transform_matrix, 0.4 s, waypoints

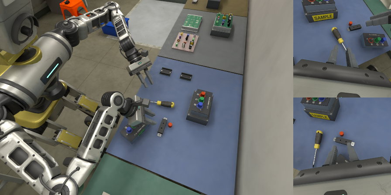R 488 -19 789, 60 20 -77, 32 -95 0, 31. L 431 162 796, 57 -47 -67, -64 -77 0, 25. Base. Camera 561 -324 1382, -17 56 -81, 97 23 -4
right matrix: 0.733 0.317 0.602 0.488 0.242 -0.949 0.204 -0.019 0.636 -0.003 -0.772 0.789; gripper: 0.031
left matrix: 0.513 -0.641 0.571 0.431 -0.431 -0.768 -0.474 0.162 0.742 -0.003 -0.670 0.796; gripper: 0.025
base: 0.000 0.000 0.000

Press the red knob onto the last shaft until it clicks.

right matrix: 0.803 -0.100 0.587 0.543 -0.082 -0.995 -0.058 0.007 0.590 -0.001 -0.808 0.763
left matrix: 0.513 -0.641 0.571 0.431 -0.431 -0.767 -0.475 0.162 0.742 -0.003 -0.670 0.795
